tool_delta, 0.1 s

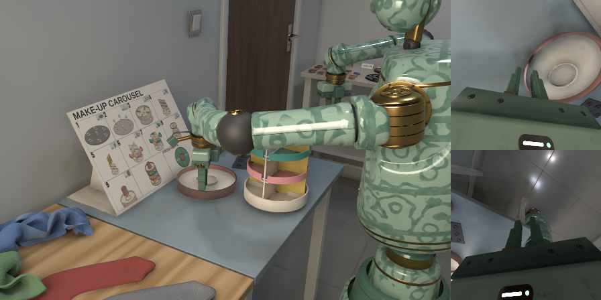R 392 520 1540, 2 100 1, 97 -2 23, 18. L -46 608 1162, 0 100 -1, 10 1 99, 22. Base. Camera 1440, 1 40 92, 100 -3 0

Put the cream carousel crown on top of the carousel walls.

R500500500 L500501518499500501500 B500500500
